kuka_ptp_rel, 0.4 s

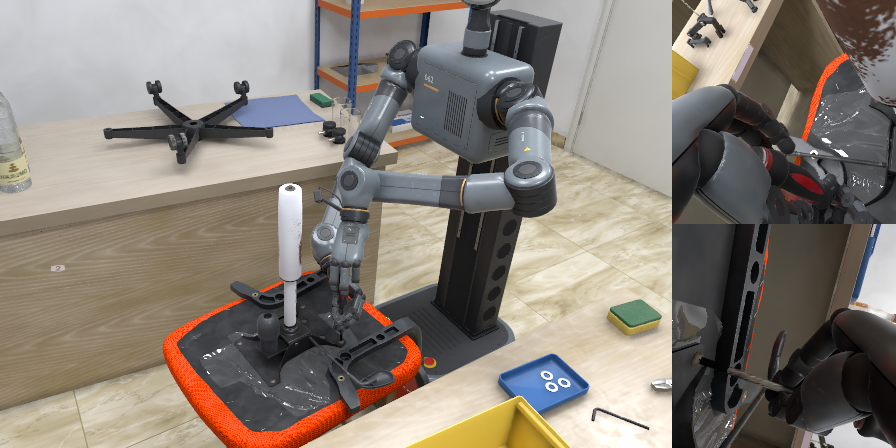R joints 38 -1 -50 40 -67 33 13, 568 222 693, 68 52 -51, -61 79 0, 0, tips 16 43 123, 24 52 125, 6 51 125, -13 47 121. L joints 58 63 -74 115 45 -92 117, 566 223 825, -6 -4 -100, -64 -76 7, 43, tips 17 -17 123, 26 -76 125, 6 -77 124, -13 -41 67. Torso joints 587. Camera 1092 1025 1584, -45 -71 -54, -86 52 3

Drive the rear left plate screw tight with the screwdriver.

L: PTP_REL {A1 0.03, A2 -0.31, A3 -0.08, A4 -0.10, A5 -0.08, A6 -0.12, A7 0.15}
L: GRIP(29.9)
L: SET_thumb({thumb_x 0.1, thumb_y -3.2, thumb_z 0.0})
L: SET_index({index_x -0.4, index_y 5.0, index_z 0.0})
L: SET_middle({middle_x 0.0, middle_y 5.5, middle_z 0.0})
